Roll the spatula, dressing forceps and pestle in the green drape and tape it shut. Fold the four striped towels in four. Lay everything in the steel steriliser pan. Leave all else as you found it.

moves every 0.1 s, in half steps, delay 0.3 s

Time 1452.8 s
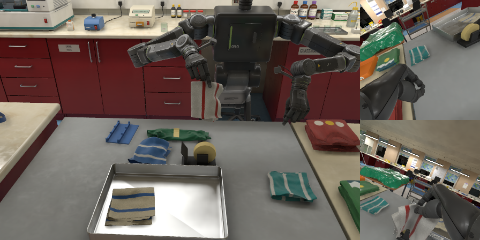C530 R528610503533577446499443418000t515539626i517553626m506545563r490543556l478542551e455614598 L607654510474597501502500600000t513461623i519451625m506457569r490459561l478460555e690610573

R499496502 Li500498500
Li500498500
Li500498500
Li500498500
Li500498500
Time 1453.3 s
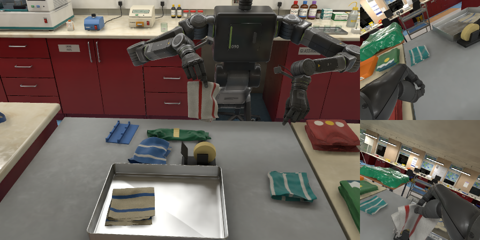C530 R525609501533578447498444417000t515539626i517553626m506545563r490543556l478542551e455613598 L607654510474597501502500600000t513461623i519451625m506457569r490459561l478460555e690610573

Li500498500
R502498504 Li500498500
Li500498500
Li500498500
Li500498500
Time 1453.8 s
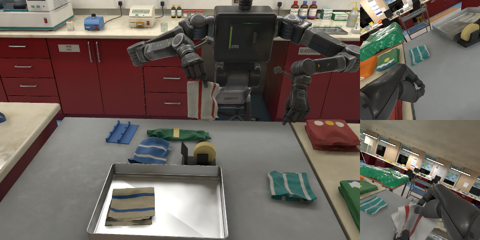C530 R525609501533578447498444417000t515539626i517553626m506545563r490543556l478542551e455613598 L607654510474597501502500600000t513461623i519451625m506457569r490459561l478460555e690610573

Li500498500
Li500498500
Li500498500 B506496500
Li500498500 B518489500
R498500496 Li500498500 B530482500
Li500498500 B540476501
Li500498500 B547471501
Li500498500 B552469501
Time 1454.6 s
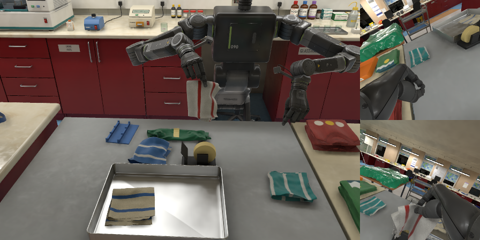C530 R523608498533577446499443418000t515539626i517553626m506545563r490543556l478542551e453613595 L605653507474596500502501600000t513461623i519451625m506457569r490459561l478460555e688610570

Li500498500 B552469500
Li500498500 B548471500
Li500498500 B540475500
Li500498500 B532481501
Li500498500 B521487500
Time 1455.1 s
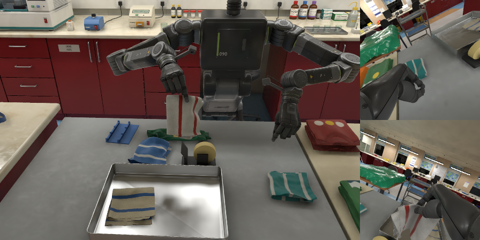C530 R506610470534578447498444417000t515539626i517553626m506545563r490543556l478542551e437613570 L587654479474597501502500600000t513461623i519451625m506457569r490459561l478460555e672610545

Li500498500 B509495500
Li500498500
Li500498500
Li500498500
Li500498500
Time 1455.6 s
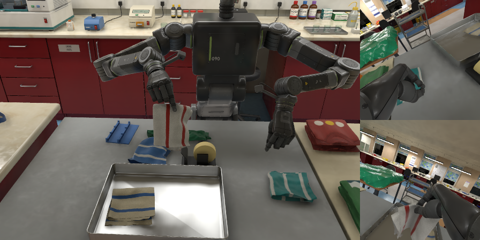C530 R498610458534578447499444417000t515539626i517553626m506545563r490543556l478542551e428612555 L580654467474597501502500600000t513461623i519451625m506457569r490459561l478460555e663610531

Li500498500
Li500498500
Li500498500
Li500498500
Li500498500
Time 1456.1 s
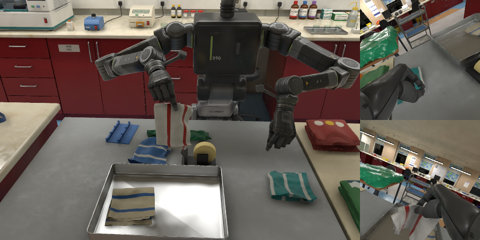C530 R499610458534578447499444417000t515539626i517553626m506545563r490543556l478542551e428613555 L580654467474597501502500600000t513461623i519451625m506457569r490459561l478460555e663610531

Li500498500
Li500498500
Li500498500
Li500498500
Li500498500
